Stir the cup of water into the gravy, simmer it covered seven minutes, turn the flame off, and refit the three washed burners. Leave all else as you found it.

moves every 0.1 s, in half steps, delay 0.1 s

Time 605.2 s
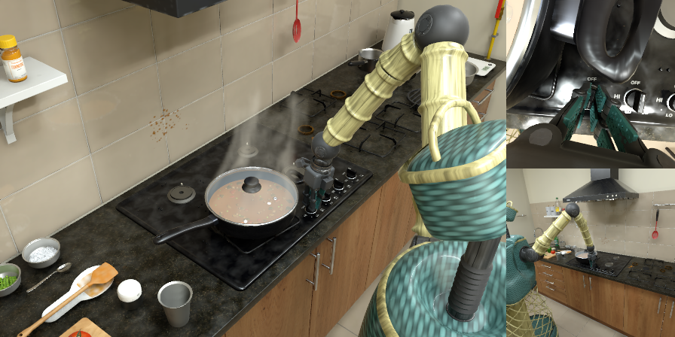C535 R544763571488599507580505560011e603605528

hold
hold
hold
hold
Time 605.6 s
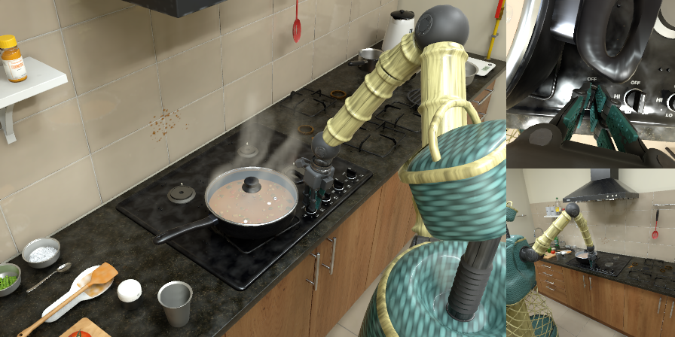C535 R544763571488599507580505560011e603605528

hold
hold
hold
hold
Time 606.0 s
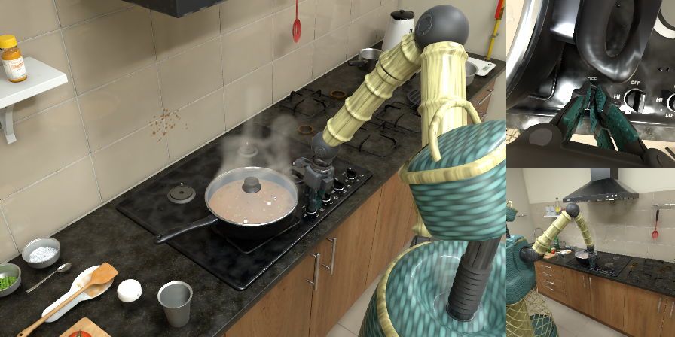C535 R544763571488599507580505560011e603605528

hold
hold
hold
hold
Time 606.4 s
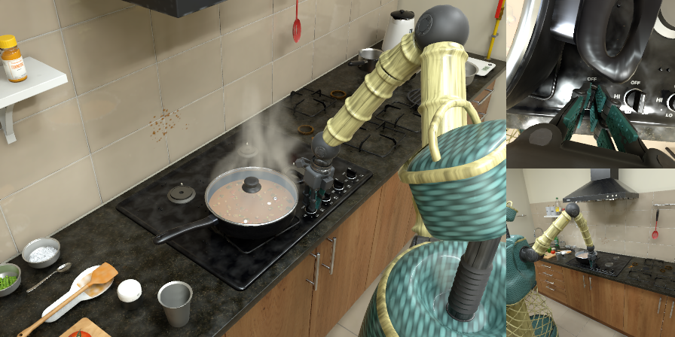C535 R544763571488599507580505560011e603605528

hold
hold
hold
hold
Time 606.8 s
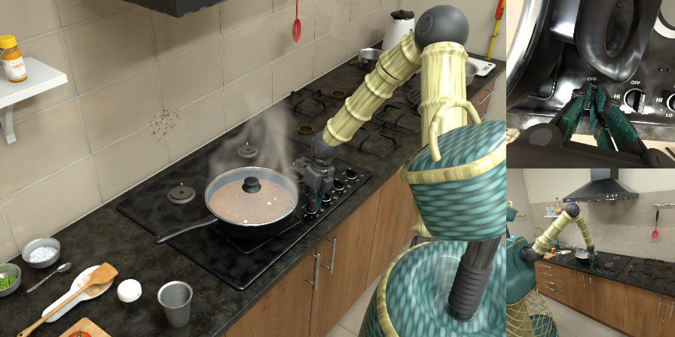C535 R544763571488599507580505560011e603605528

hold
hold
hold
hold
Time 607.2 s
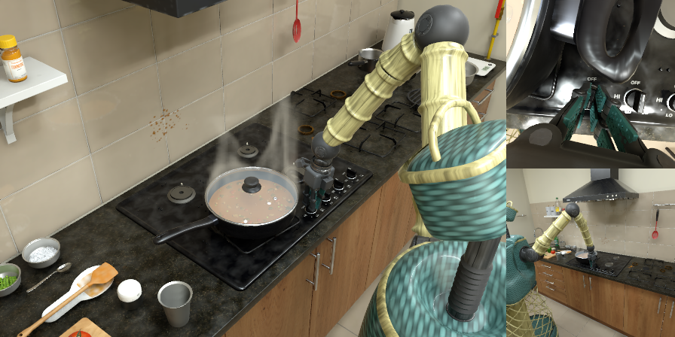C535 R544763571488599507580505560011e603605528

hold
hold
hold
hold
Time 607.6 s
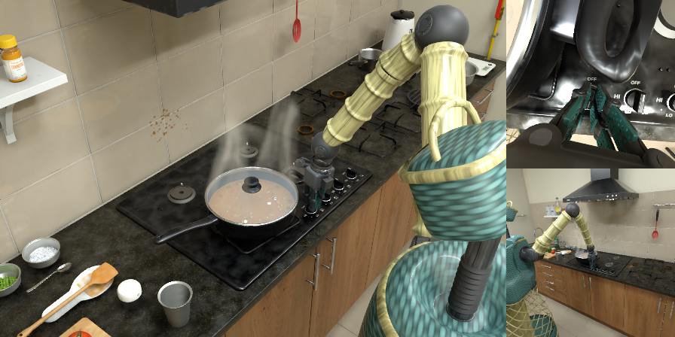C535 R544763571488599507580505560011e603605528

hold
hold
hold
hold
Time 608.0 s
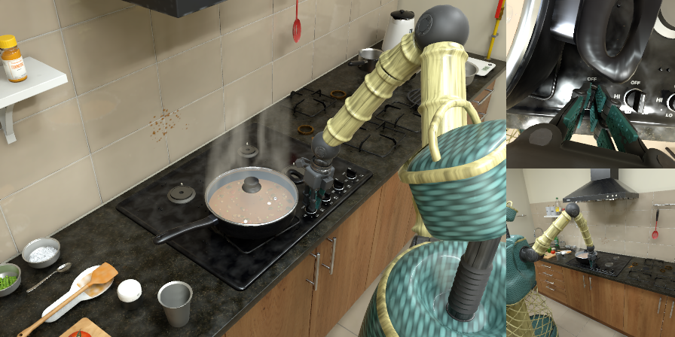C535 R544763571488599507580505560011e603605528

hold
hold
hold
hold
